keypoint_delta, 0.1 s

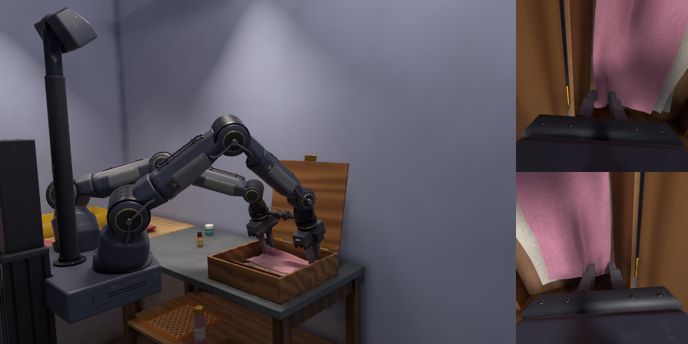R 171 438 1279, 21 95 22, 66 -31 69, 25. L 24 437 1419, 21 95 22, -66 30 -69, 25. Base. Camera 494, 0 12 99, 100 3 0

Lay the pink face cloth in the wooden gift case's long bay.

R494464497498500495498502495 L495466493498500499498501499 B500500500
